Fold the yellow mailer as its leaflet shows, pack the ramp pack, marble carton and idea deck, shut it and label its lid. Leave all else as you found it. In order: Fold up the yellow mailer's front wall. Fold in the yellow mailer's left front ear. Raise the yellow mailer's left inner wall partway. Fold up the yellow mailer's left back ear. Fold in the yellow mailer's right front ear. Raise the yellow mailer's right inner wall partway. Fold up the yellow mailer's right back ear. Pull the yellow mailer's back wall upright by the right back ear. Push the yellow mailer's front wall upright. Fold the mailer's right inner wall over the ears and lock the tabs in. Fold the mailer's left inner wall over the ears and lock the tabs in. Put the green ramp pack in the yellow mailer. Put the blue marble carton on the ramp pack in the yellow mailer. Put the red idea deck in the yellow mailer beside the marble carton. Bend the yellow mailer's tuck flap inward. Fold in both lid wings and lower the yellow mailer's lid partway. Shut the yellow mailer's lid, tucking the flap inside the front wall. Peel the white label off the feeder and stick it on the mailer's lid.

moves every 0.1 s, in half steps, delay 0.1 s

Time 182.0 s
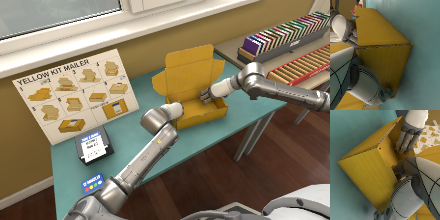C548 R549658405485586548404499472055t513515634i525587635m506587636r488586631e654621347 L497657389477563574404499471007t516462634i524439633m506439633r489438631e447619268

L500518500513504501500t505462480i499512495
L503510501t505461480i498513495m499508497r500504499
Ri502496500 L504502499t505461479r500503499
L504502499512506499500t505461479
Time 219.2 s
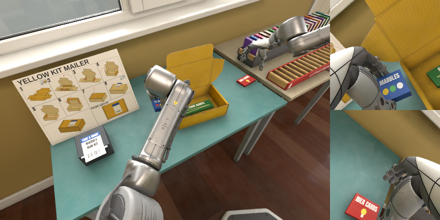C548 R603634441500600500450500586090t510498634i525604635m507604635r488604632e680541373 L490632378505600502532500405051t513484634i525418636m507417635r489416631e476599267

L592500529506500484500t499482497
L591502527506502484500t499482498
L578518526505502487500t499482498
L555540521505502489500t499482497
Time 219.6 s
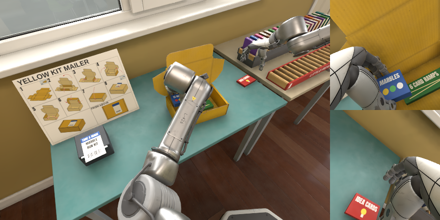C548 R603634441500600500450500586090t510498634i525604635m507604635r488604632e680541373 L510633385516599505531500405051t513484634i525419635m507417635r489416631e485601273

L531560513t499481497
L509568506t499481497
L499560503t499482497
L500548500t499482497
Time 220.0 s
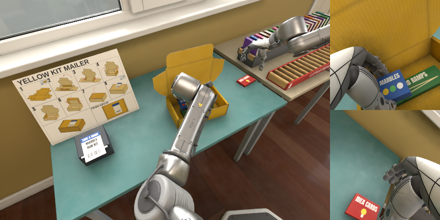C548 R603634441500600500450500586090t510498634i525604635m507604635r488604632e680541373 L516646388520598506531500405051t513484634i525418635m507417635r489416631e492607275

L499534498t499482497
L498526497t499482497
L499518496t499482497r501503500
Lt499482497
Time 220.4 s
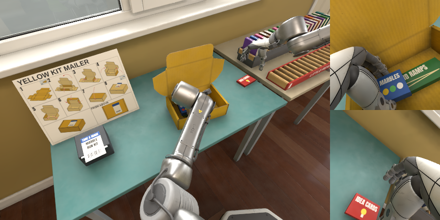C548 R603634441500600500450500586090t510498634i525604635m507604635r488604632e680541373 L516653388520598506531500405051t513484634i525418635m507417635r489416631e495610274

Lt499482497
Lt499482497
Lt499482497
Lt499482497
Lt499482497
L501496497t499482497
Lt499482497
L501496497t499482497
Lt499482497
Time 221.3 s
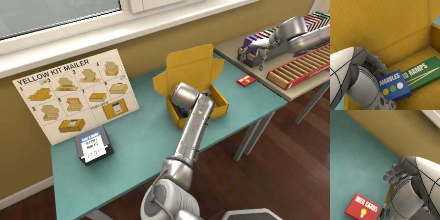C548 R603634441500600500450500586090t510498634i525604635m507604635r488604632e680541373 L516654388520598507531500405051t513484634i525419635m507417635r490416632e495611273

Lt499482497
R499494491 Lt499486498i499507499m500504499
R492482460500498500500 L501496497t500495500i500502500m500501500r500501500e496492505
R485472435500496500500 L501494497t500501500i500499500m500499500r500499500
R491486462500494500500 L499492496
R501512512 L499492496i500499500m500499500r500499500
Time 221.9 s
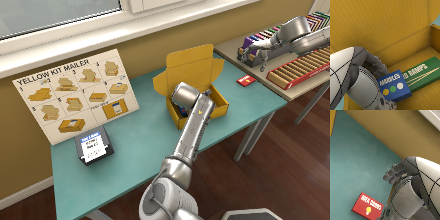C548 R602633436500600500449500586090t510498634i525604635m507604635r488604632e681537372 L516653389519598506531500405052t513486634i525418635m507417635r490416632e494610274

R507542539498496501500 Lt500500499i500499500m500499500r500499500
R509562538e483554521 L500490500t500502500i500497500m500497500r500497500
R506570520e488558518 L502464492t499506500i500492500m500493500r500493500
R501564504 L503432486t499507500i500491500m500492500r500492500e482480502
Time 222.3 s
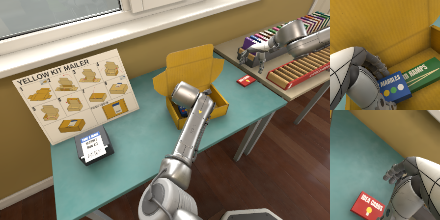C548 R602639439500600499446501584090t510498634i525604635m507604635r488604632e679544374 L516652388520598507531500405057t512487634i526416635m507414635r489414632e494610274

R502540496 L505416482t499503500r499495500e479476505
L502420482500502500500i499497500e476478507
L484424480499512503500t500499500
L468442474501524504500
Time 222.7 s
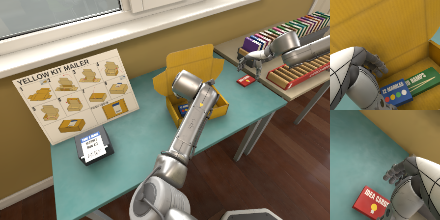C548 R603649440500600499446501584090t510498634i525604635m507604635r488604632e678551375 L516637386519598507531501405070t512493634i525407635m507407635r489406632e489605273

L452462472502534506500
L445482472502538506500
R501498497 L441490475502538506500
L443494476502538506500
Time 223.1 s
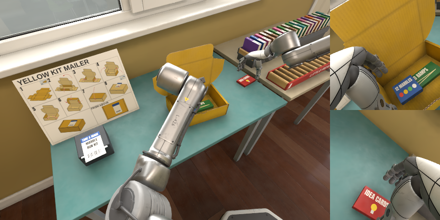C548 R602648440500600500446500584090t510498634i525604635m507604635r488604632e679551375 L508629380516599504509502400070t512492634i525406635m507406635r489406632e479599269

L443496476500538507500
L444494475500536507500
L443494473503536508500
L443496473503538508500
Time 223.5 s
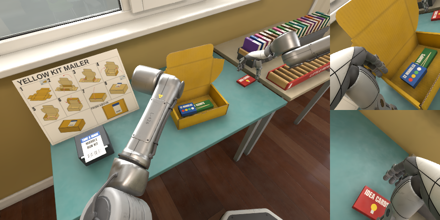C548 R603649440500600500446500584090t510498634i525604635m507604635r488604632e679552375 L495629376512599501482503402070t512492634i525406635m507406635r489406632e471592264

L443494473502538506500
L444494475500538507500
L446496474501538509500
L444494475503536508500
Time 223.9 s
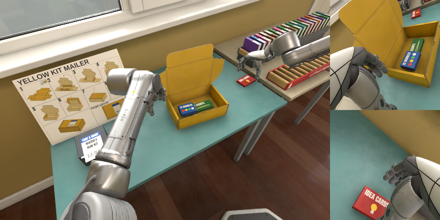C548 R602649440500600500446500584090t510498634i525604635m507604635r488604632e679552375 L483628370506600500455503411070t512492634i525406635m507406635r489406632e466586262

L445496472502536506500
L449496474500534507500
L467496484501522504500
hold
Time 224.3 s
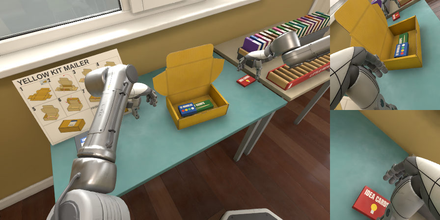C548 R602649440500600500446500584090t510498634i525604635m507604635r488604632e679552375 L472628366501600500434501425070t512492634i525406635m507406635r489406632e464582262

hold
hold
hold
hold
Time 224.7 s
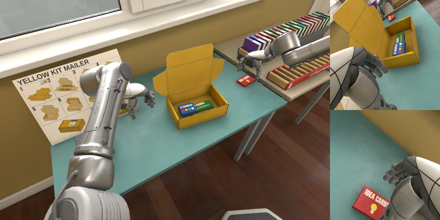C548 R603649440500600500446500584090t510498634i525604635m507604635r488604632e679551375 L470628365501600500431501428070t512492634i525406635m507406635r489406632e464581263

R501496497
R501494497 L499500496
hold
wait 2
R501518497t500503500i500497500m500496501r500497500
